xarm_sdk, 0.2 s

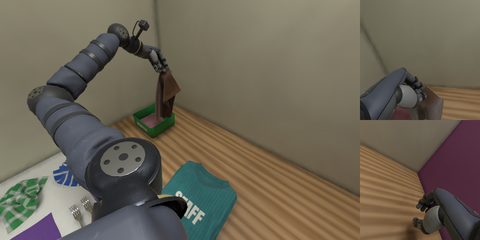R 419 -320 177, 25 -4 -97, 96 -13 26, 22, tips 15 28 124, 21 66 125, 4 66 125, -12 66 121, -28 68 110. L 324 697 476, 43 -32 -85, -71 -70 -9, 2, tips 18 -39 125, 21 -58 127, 4 -55 126, -13 -47 121, -28 -49 110. Base. Head 63 39. Camera 89 77 707, 35 69 -63, 89 -45 0
right.set_servo_cartesian([418.9, -320.0, 177.2, 165.2, 0.2, 82.0])
right.set_gripper_position(198)
right.move_thumb(14.8, 28.3, 124.1)
right.move_index(20.5, 65.6, 125.3)
right.move_middle(4.2, 65.6, 125.1)
right.move_ring(-12.3, 65.6, 121.4)
right.move_little(-27.7, 67.6, 109.6)
left.set_servo_cartesian([323.6, 697.4, 475.6, -173.7, -31.6, -48.7])
left.set_gripper_position(21)
left.move_thumb(17.8, -39.0, 124.8)
left.move_index(20.5, -57.8, 127.0)
left.move_middle(3.8, -55.0, 126.5)
left.move_ring(-13.0, -47.0, 121.5)
left.move_little(-27.6, -49.4, 109.5)
base.move(0.0, 0.0, 0.0)
head.move(63.0, 39.0)

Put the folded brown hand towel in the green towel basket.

right.set_servo_cartesian([418.7, -320.4, 177.0, 165.2, 0.2, 82.0])
right.move_thumb(14.9, 27.6, 124.0)
right.move_index(20.6, 65.6, 125.3)
right.move_middle(4.3, 65.9, 125.2)
right.move_ring(-12.9, 65.7, 121.1)
right.move_little(-27.7, 67.7, 109.6)
left.set_servo_cartesian([336.8, 663.6, 477.1, -173.5, -32.1, -50.3])
left.set_gripper_position(0)
left.move_thumb(17.1, -58.0, 117.6)
left.move_index(20.0, -42.5, 121.6)
left.move_middle(4.3, -48.6, 123.4)
left.move_ring(-12.9, -47.6, 121.4)
left.move_little(-27.6, -49.3, 109.5)
